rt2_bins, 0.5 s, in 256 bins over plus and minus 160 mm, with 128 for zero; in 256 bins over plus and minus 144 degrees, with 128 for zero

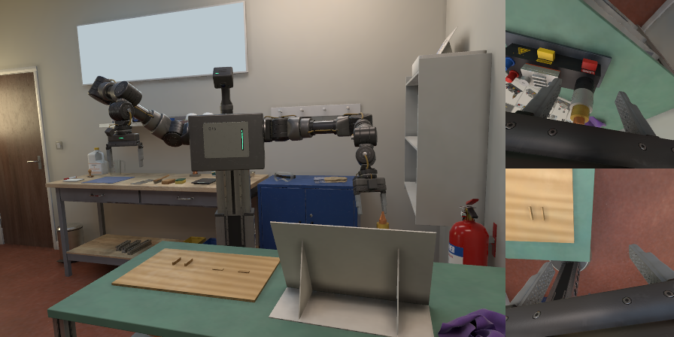R 455 -365 391, 0 0 -100, 0 -100 0, 110. L 532 577 195, 34 3 -94, -8 100 0, 80. Base. Camera 1904 210 557, -99 -5 -14, -4 100 -4

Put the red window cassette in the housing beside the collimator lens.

1 128 128 128 128 128 128 0 128 128 128 128 128 128 70 128 128 128
